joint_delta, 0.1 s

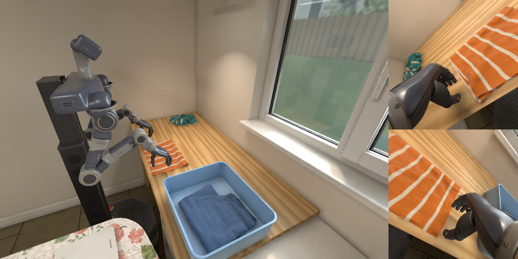R joints -5 -20 7 137 4 -85 -2, 308 -199 872, -10 0 -99, 99 4 -10, 65, tips 15 7 124, 21 87 125, 4 87 125, -13 87 122, -27 90 109. L joints -12 -23 -7 139 -10 -84 12, 296 143 882, -6 0 -100, -100 7 6, 29, tips 14 -24 124, 21 -68 126, 4 -69 125, -12 -69 122, -27 -71 109. Torso joints 593. Base. Camera 139 -1055 1542, 37 81 -46, 91 -41 0

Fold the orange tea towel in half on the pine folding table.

R501552506464513495489476t500513500i500487500m500487500r500487500l500486500 L499572483454498479518479t501489501i500510500m500510500r500510500l500509500 B500500500
